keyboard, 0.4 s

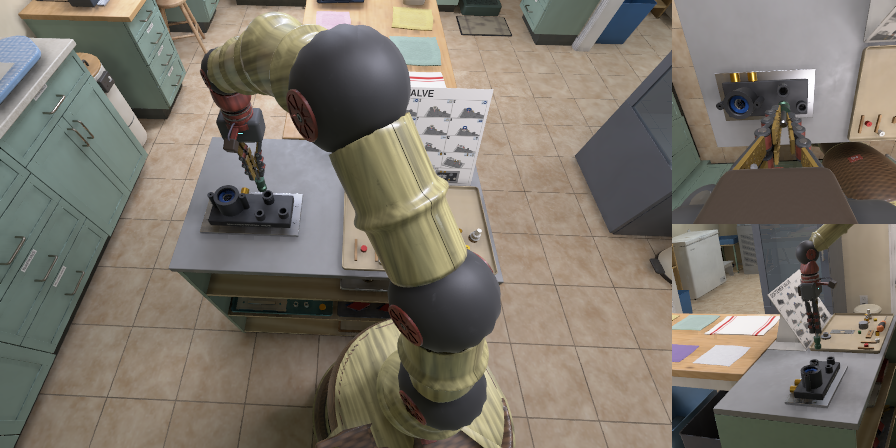R -205 648 555, 1 100 -1, 100 -1 -4, 9. Camera 861, 0 86 52, 100 0 0

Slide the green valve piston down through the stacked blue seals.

> a84 f10 s1 x3
